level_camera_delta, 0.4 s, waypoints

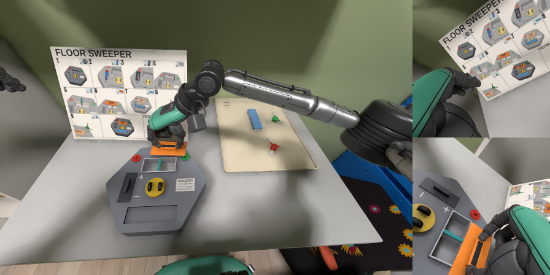R -97 339 269, -2 100 0, -100 -2 3, 24, tips 15 21 124, 15 75 125, 7 45 63, -10 42 56, -22 41 51. L -353 163 209, 0 100 0, 13 0 -99, 96, tips 15 12 123, 21 -106 124, 4 -106 125, -13 -107 122, -28 -104 102. Base. Head -7 37. Camera 448, 2 75 66, 100 -2 0

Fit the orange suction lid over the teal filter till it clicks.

R469524468500491500485t501512498i501489498m500500500r500500500l500500500 L500500500
